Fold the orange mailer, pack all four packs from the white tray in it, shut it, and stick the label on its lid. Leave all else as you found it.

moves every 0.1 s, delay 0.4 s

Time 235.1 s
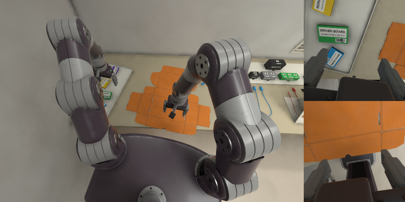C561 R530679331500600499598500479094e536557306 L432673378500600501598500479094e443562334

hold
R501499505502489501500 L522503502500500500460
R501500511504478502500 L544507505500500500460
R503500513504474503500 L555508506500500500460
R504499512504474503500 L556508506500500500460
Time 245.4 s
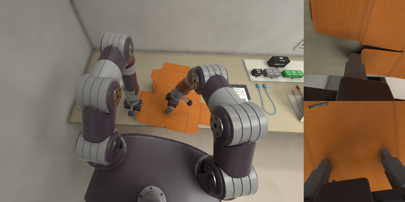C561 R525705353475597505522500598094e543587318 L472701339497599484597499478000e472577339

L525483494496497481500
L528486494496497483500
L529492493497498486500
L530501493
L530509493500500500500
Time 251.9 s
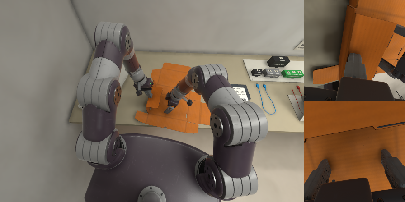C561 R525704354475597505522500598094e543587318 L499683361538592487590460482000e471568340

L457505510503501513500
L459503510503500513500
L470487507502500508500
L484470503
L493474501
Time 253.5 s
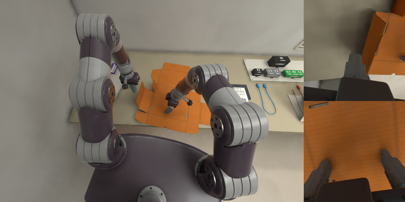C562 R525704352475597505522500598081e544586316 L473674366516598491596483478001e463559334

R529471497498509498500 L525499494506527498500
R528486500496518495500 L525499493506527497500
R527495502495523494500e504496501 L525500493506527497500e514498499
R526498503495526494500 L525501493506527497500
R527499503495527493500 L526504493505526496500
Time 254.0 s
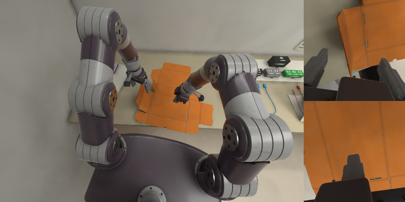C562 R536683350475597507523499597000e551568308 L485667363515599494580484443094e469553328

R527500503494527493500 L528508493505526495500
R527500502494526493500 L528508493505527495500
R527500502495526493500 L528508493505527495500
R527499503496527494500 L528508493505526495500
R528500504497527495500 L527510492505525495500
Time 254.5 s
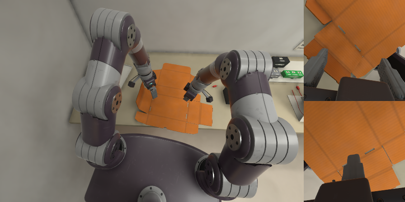C562 R550680351487599507560503580000e555565308 L499669360518598497541489410094e477554326

R529502505498527497500e514505509 L526516492504521496500e508507500
R530503507499528499500 L525525493503516497500
R530504507500528500500 L524537495
R530504507501527500500 L522545494501502499500
R530503506501527499500 L521548494
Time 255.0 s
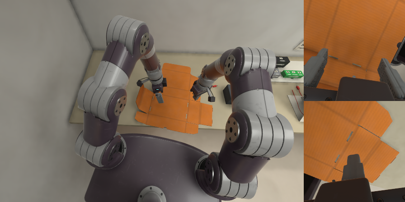C562 R565680353499600501591501542000e559566311 L514674357523597495493497400094e485559327

R527503505500525499500 L519546494
R516502503500516500500 L512532496
L504517499
L499510500
R499498499 L498508500
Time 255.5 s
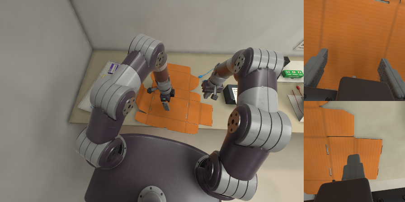C562 R581682357500600500600500492000e568570314 L526694353525597494477500403094e496576331

L498506499
hold
hold
hold
hold
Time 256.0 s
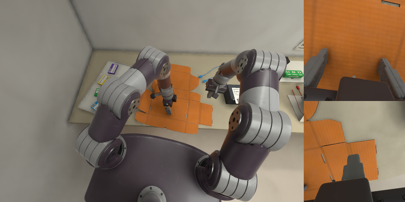C561 R585683358500600500597500478000e571572315 L530704353525597495478501402093e499585332

hold
R498499500
R498499501
R498499501
hold
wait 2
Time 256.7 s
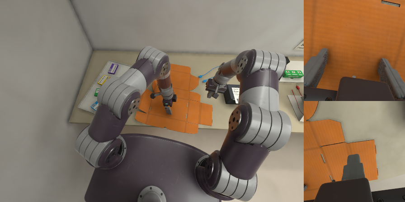C561 R585683358500600500598500478000e571572315 L530704354525597495478501402093e499585333

R500518507
R500538514
R500547517
R500544516
R500532510
R499518504501500499500
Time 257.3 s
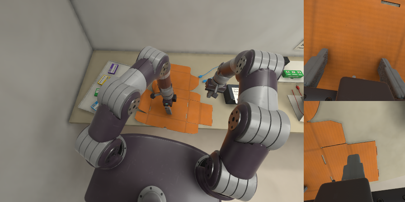C561 R585686360500600500598500478000e571575317 L530704354525597495478501402093e499585333

R499509501
R499507500
R499504500
hold
hold
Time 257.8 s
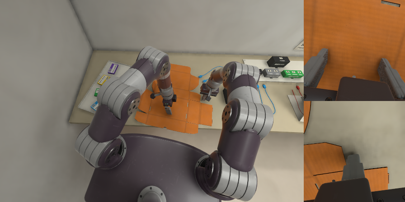C561 R585705366500600500598500478000e572593324 L530704353525597495478501402093e499585332

R499502499
hold
R499503500
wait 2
R494502501
R489500502
R490495501
R494488501501501502500
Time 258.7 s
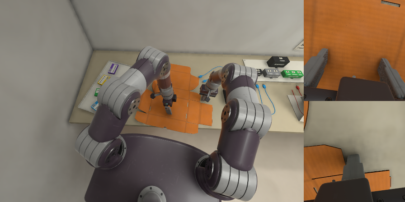C561 R585707366500600500598500478000e572595324 L530704354525597495478501402093e499585333

R494482501501500505500 L499506499
R492479501502500508500
R488478501502500512500
R483478502503500515500
R478481503504500518500
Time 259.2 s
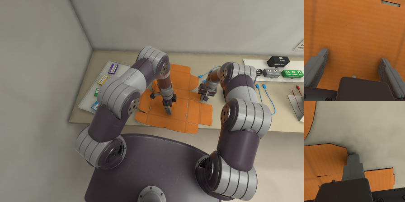C561 R582705367500600500597500478000e570593324 L530704353525597495478501402094e499585332

R474484504504500519500
R471487507504500517500
R470492507503500514500
R469500507
R469509507500500501500
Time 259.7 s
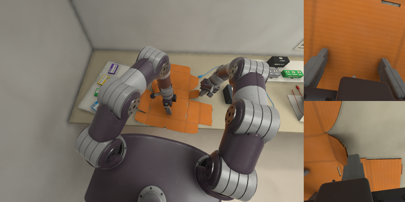C561 R576694368477597506595523478000e574586321 L530704354525597495478501402094e499585333

R471517506499500492500
R475523505497500487500
R480525504497500486500
R487520503498500488500
R501496499498500491500
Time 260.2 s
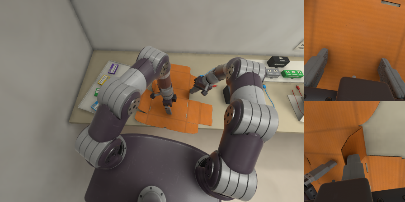C561 R561692372461591509589541479000e570587322 L530704354525597495478501402094e499585333

R514470496498500492500
R523456494498500489500
R527456490497500486500
R525470474496500489500
R521485457496500494500
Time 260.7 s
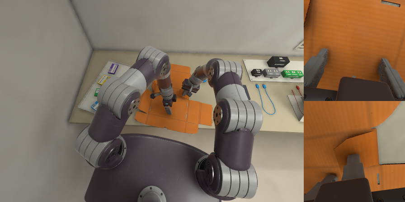C561 R553701373481598504596519478000e559591326 L530704353525597495478501402094e500585332

R519493448497500497500
R518495445496500498500
R514500444495500499500
R510505443494500500500
R507508443493500501500
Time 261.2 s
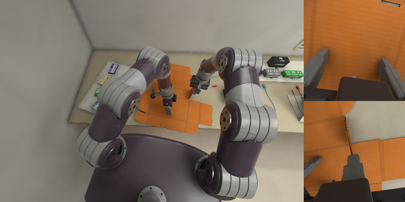C561 R565684362498600500597502478000e560572318 L530704354525597495478501402094e500585333

R506508442493500501500
R506509442493500501500
R506508446494500501500
R503505466
R501501487498500500500
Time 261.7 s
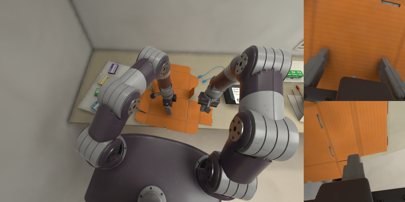C561 R572684334498600493598500478000e565564309 L530704354525597495478501402094e499585333

hold
hold
hold
hold
R500500500
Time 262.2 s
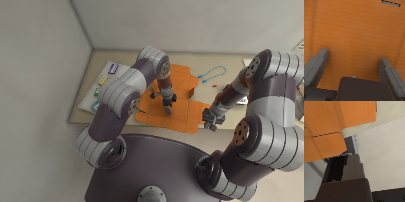C561 R573688313497599486598500478000e569563305 L530704354525597495478501402094e499585333

hold
R500500499
R500500499
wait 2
R498514501
R497529503
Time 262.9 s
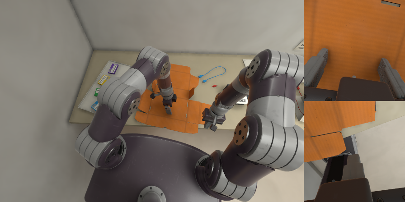C561 R574688313497599485598500478000e569563305 L530704354525597495478501402094e499585333

R497536503
R497534502
R498525501
R498515500
R499509500
R499507500
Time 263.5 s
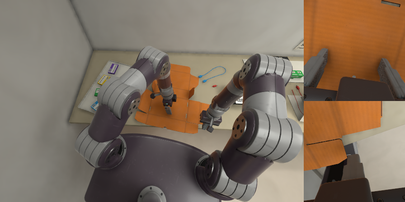C561 R573698313497599484598500478000e570572310 L530704354525597495478501402094e499585333

R495504501
R491503502
R490497502500500501500
R492490501500500502500
R494484501501500505500
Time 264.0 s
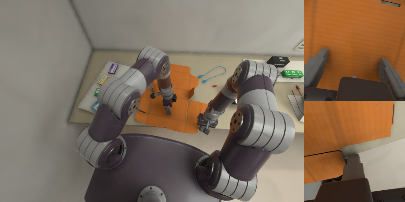C561 R573706314497599485598500478000e571580314 L530704354525597495478501402094e500586333

R493480501501501508500 L500506498499500500500
R489478502502502512500
R485478503504502515500
R480479504505503518500
R476482505504503519500
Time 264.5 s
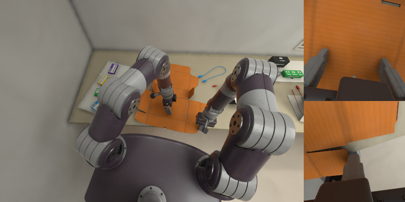C561 R570703314494599485597502477000e569576313 L530704354525597495478501402094e499585333

R472487507504502517500
R470493507503502514500
R470500507
R470508507500500501500
R472517506499499493500
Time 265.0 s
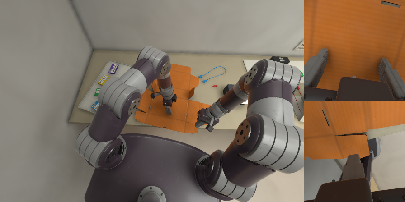C561 R561692316468594492592529474000e572570304 L530704354525597495478501403094e500585333

R475523505497498487500
R480525504497498486500
R487520503498498488500
R501496499499499491500
R515470496499499493500
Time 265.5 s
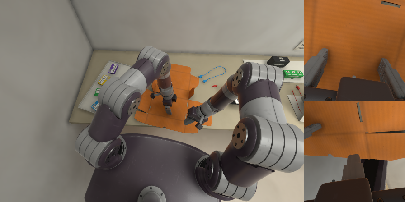C561 R546694320461592494589536474000e564574306 L530704354524597495478501403094e500585333

R524457494498499490500
R525458491496498486500
R514474478495498489500
R502493466494499495500
R497507464493499498500
